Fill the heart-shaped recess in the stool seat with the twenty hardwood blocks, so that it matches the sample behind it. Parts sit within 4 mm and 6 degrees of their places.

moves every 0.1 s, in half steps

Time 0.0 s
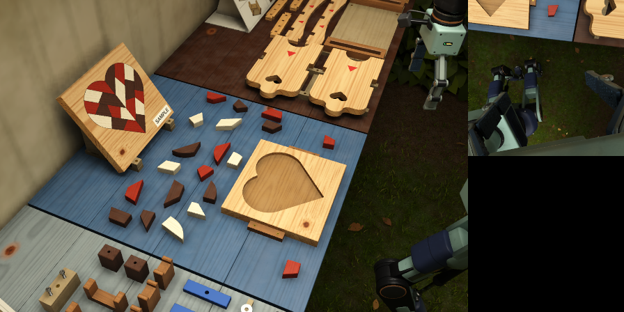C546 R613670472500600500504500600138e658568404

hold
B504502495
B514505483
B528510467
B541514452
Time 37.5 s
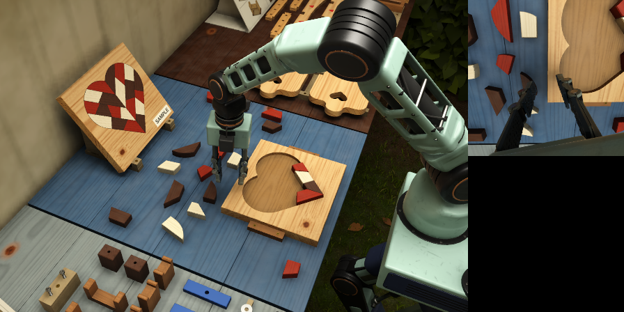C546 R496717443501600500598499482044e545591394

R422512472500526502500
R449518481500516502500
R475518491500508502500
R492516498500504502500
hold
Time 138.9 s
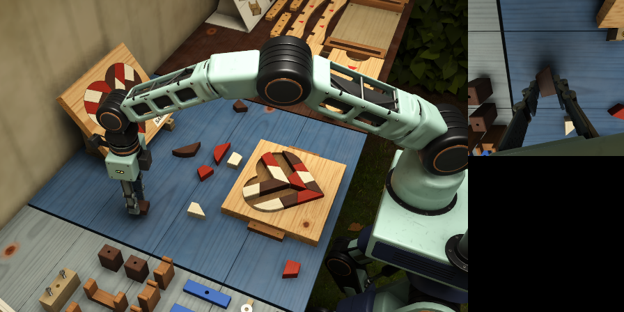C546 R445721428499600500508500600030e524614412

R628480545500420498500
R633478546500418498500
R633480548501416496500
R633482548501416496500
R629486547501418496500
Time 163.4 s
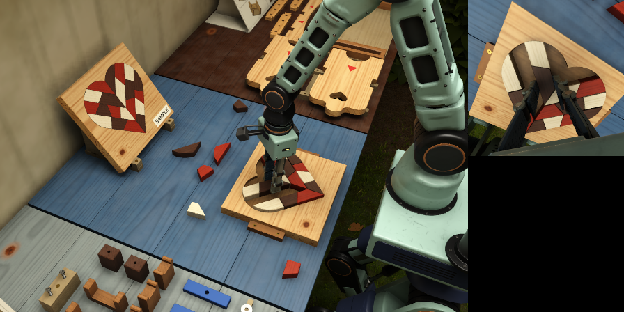C546 R526723446499600500463500593030e564577425

R502500500502500500504
hold
hold
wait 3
R500500502
R500500502500500500510
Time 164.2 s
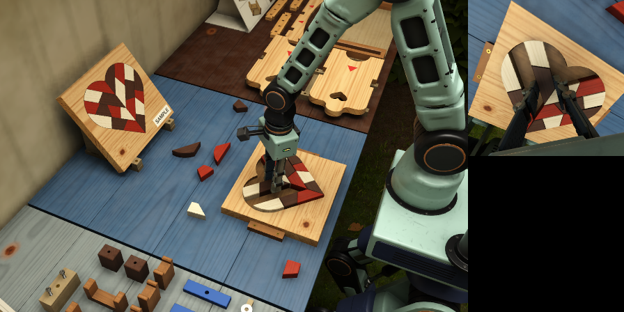C546 R526723446499600501463499593031e564576425

R500500502500500500509
R500500500
hold
R500498500500500500504
R500486498
R496474497500502500500
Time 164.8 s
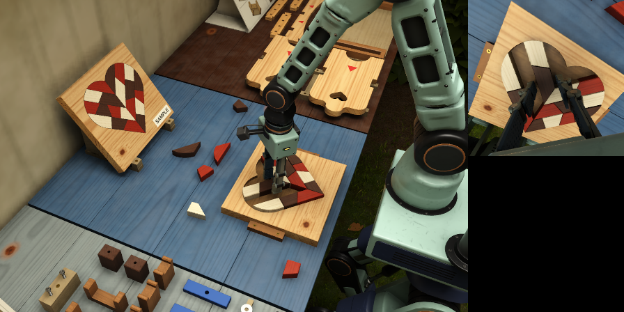C546 R526722446499600501463499593044e565576425

R479472492500510500500
R456474487500518498500
R425484476498530498500
R397494466498540500500
R380500459500548500500
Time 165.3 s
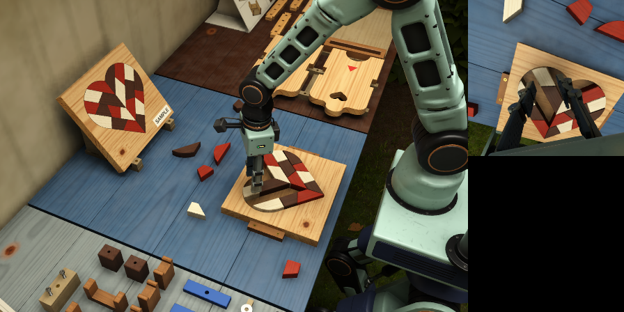C546 R510716441500600500485500599044e561578419

R376502458500550500500
R376502458500550502500
R385504464500546502500
R412512470500536502500
R443520480500524502500
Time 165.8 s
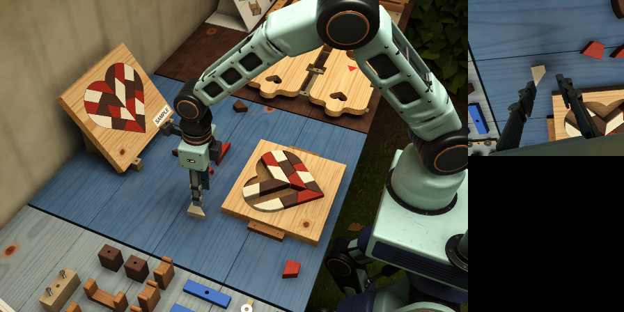C546 R480718430501600500527500596044e543590411

R473520492e478522487
R490514498500504502500
R498508500
hold
hold
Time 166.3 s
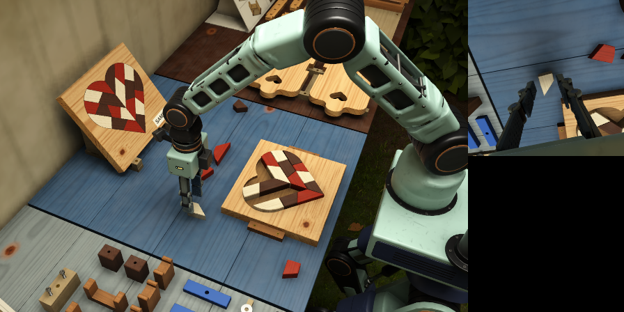C546 R476721429501600500532500595044e539593409

hold
R500510500
R500520502500498500500
R500524502
R502520500
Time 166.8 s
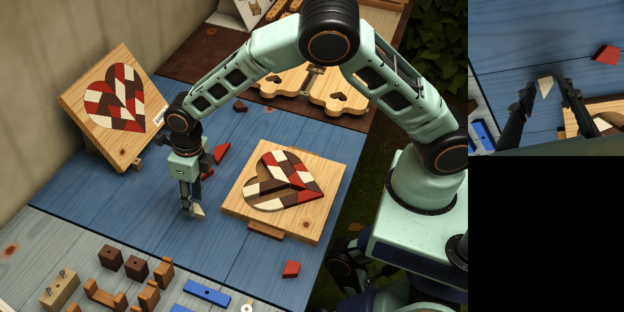C546 R476725429501600500531500595044e538595410

R500514500
R500510500
hold
R500502500500500500481
R500500500
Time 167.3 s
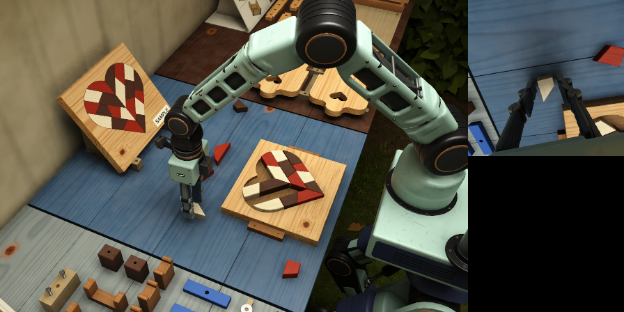C546 R476727429500600500531500595040e537596410

hold
hold
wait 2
R500498500500500500493
R502482500500500500504
R506464501500498500500
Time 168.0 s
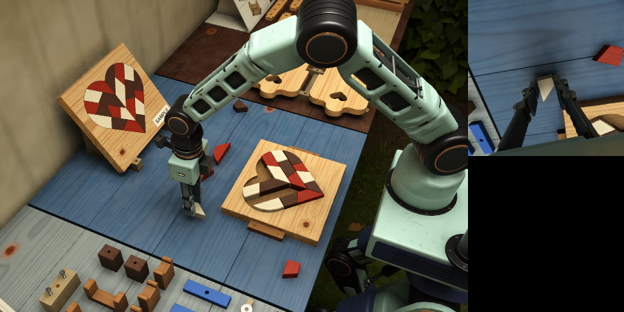C546 R477725429500600500531500595030e538595410

R520454504500492500500
R539450508500486500500
R571458515500478500500
R596470520500470500500
R612484523500464500500
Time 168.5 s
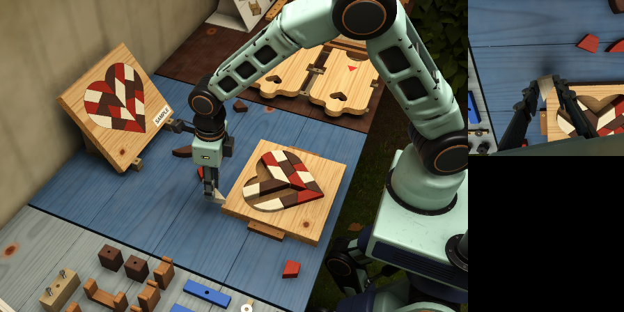C546 R488715431499600500518500598030e552583413

R623494526500460498500
R625500526500460498500
R622500523500460498500
R616500522500462498500
R606502522501466496500
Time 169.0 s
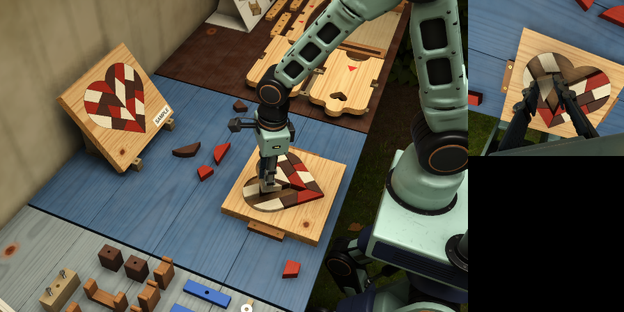C546 R524714439498600500477500597030e573572419

R580506517501474496500
R555512511500482498500
R525512505
R508510502500498498500
R500506500
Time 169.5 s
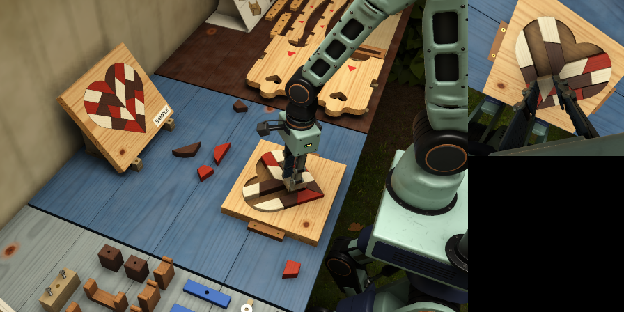C546 R537716441499600500464500593030e578571420

hold
hold
R500500500
R500506502
R498510502
R498510500
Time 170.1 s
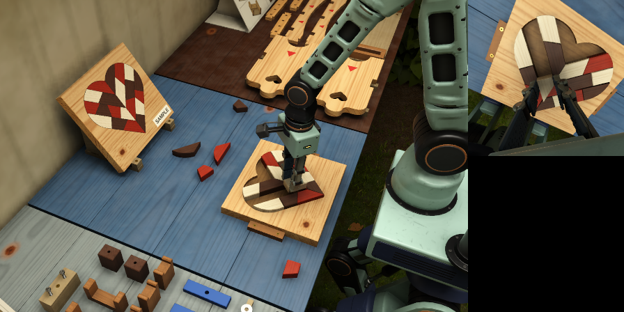C546 R537717442500600500464500593030e576571421

R500510500
R502510500
R504508501
R504506501
R504506501
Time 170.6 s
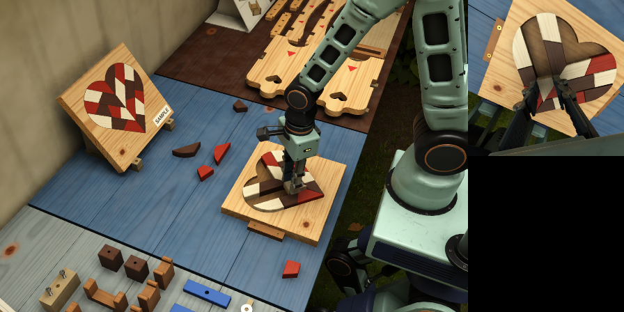C546 R537720442500600500464500593030e574572422

R502508500
R502508500
R500506500
R500502500
hold
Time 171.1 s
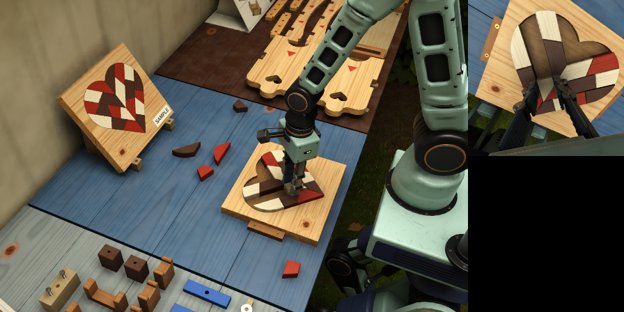C546 R538721442500600500464500593030e572573422

hold
R500500500500500500510
R500500500500500500509
hold
hold
R500496500500500500504
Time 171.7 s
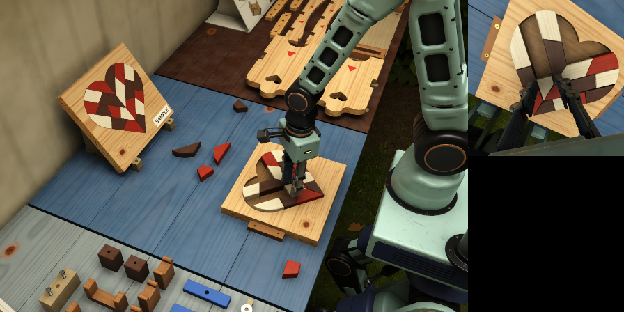C546 R538721442500600500464500593040e572573422

R500486498
R499478487500494500500
R494478468500486500500
R490484441500472500500
R485494407500456500500
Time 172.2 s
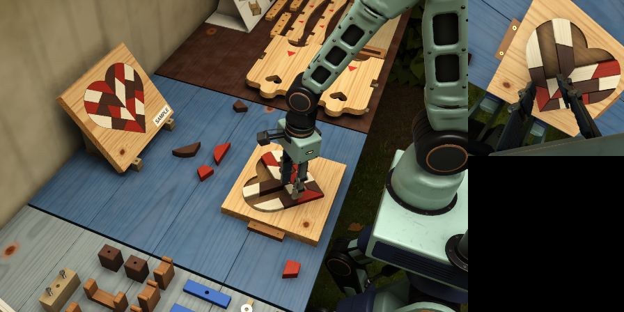C546 R536717435500600500453500588044e578571419

R484500380500446500500
R486500362500440500500
R493500358498438500500
R499502365498440500500
R504506384498448500500
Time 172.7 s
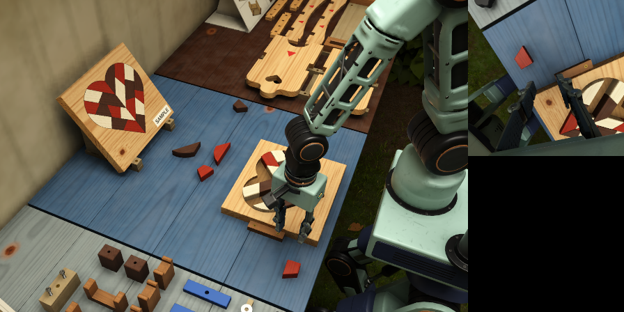C546 R534717399500600501414499551044e577571409

R505514417496464499500e480508469
R502520449496478499500
R501520478498490500500
R499514494
R500506500
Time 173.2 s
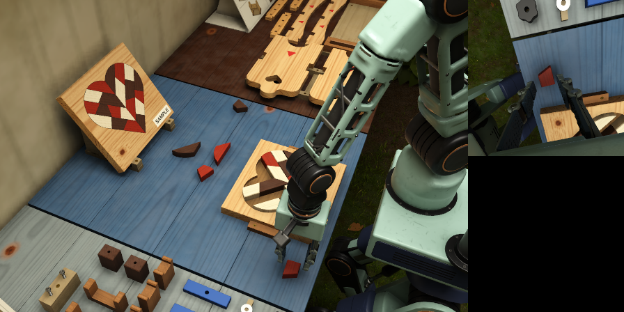C546 R535721387500600501406500534044e572573403

hold
hold
R500510500
R500520500
R500524500
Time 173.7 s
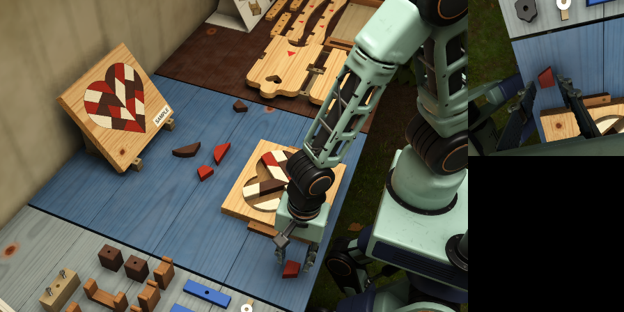C546 R535723387500600500406500534044e569574402

R498522498
R500516500500498500500
R498510500
hold
R500502500500500500481
